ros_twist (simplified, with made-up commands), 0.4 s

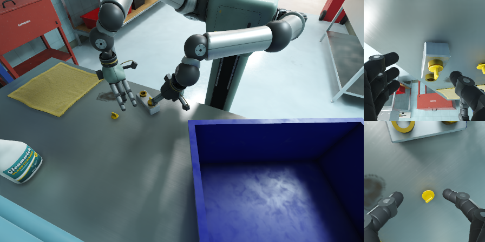R 638 -349 103, 3 8 -100, 58 81 8, 57, tips 0 -40 145, 23 103 129, 0 34 146, -23 102 129. L 581 -176 100, -23 -49 -84, 88 -48 4, 73, tips 0 46 145, 23 -44 147, 0 -44 147, -23 -44 147. Camera 1079 83 634, -60 -21 -77, -37 93 4

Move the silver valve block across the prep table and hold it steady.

right_twist: {linear: {x: 0.053, y: -0.045, z: -0.017}, angular: {x: 0.28, y: 0.14, z: -1.11}}
right_gripper: {position: 0.054}
right_thumb: {thumb_x: 0.000, thumb_y: 0.013, thumb_z: -0.001}
right_index: {index_x: 0.000, index_y: 0.001, index_z: 0.000}
right_middle: {middle_x: 0.000, middle_y: 0.017, middle_z: 0.002}
right_ring: {ring_x: 0.000, ring_y: 0.002, ring_z: -0.001}
left_twist: {linear: {x: 0.012, y: -0.074, z: 0.006}, angular: {x: 0.00, y: 0.00, z: 0.00}}
left_gripper: {position: 0.071}
left_thumb: {thumb_x: 0.000, thumb_y: -0.002, thumb_z: 0.000}
left_index: {index_x: 0.000, index_y: 0.003, index_z: 0.000}
left_middle: {middle_x: 0.000, middle_y: 0.003, middle_z: 0.000}
left_ring: {ring_x: 0.000, ring_y: 0.003, ring_z: 0.000}
